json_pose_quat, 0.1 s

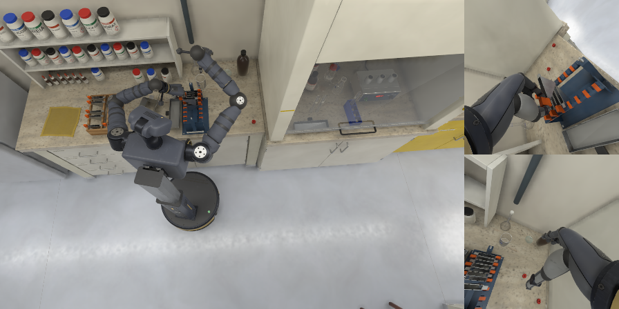R 599 -119 478, 0 0 -100, 100 0 0, 96, tips 15 -12 123, 21 106 124, 4 106 125, -13 107 122, -28 104 102. L 474 24 270, 24 6 -97, -25 97 -1, 8, tips 16 -30 125, 16 -61 126, 7 -44 65, -10 -42 57, -21 -41 52. Base. Camera -382 -475 1690, 35 7 -93, 18 -98 -1
{"right": {"position": [0.599, -0.119, 0.478], "rotation": [0.000, -0.707, -0.707, 0.000], "gripper": 0.096, "thumb": [0.015, -0.012, 0.123], "index": [0.021, 0.106, 0.124], "middle": [0.004, 0.106, 0.125], "ring": [-0.013, 0.107, 0.122], "little": [-0.028, 0.104, 0.102]}, "left": {"position": [0.474, 0.024, 0.270], "rotation": [0.123, -0.127, 0.984, 0.013], "gripper": 0.008, "thumb": [0.016, -0.030, 0.125], "index": [0.016, -0.061, 0.126], "middle": [0.007, -0.044, 0.065], "ring": [-0.010, -0.042, 0.057], "little": [-0.021, -0.041, 0.052]}, "base": [0.000, 0.000, 0.000]}

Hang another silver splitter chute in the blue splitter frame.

{"left": {"position": [0.473, 0.024, 0.242], "rotation": [0.126, -0.129, 0.984, -0.003], "gripper": 0.000, "thumb": [0.017, -0.039, 0.122], "index": [0.018, -0.051, 0.123], "middle": [0.007, -0.044, 0.064], "little": [-0.021, -0.040, 0.053]}}
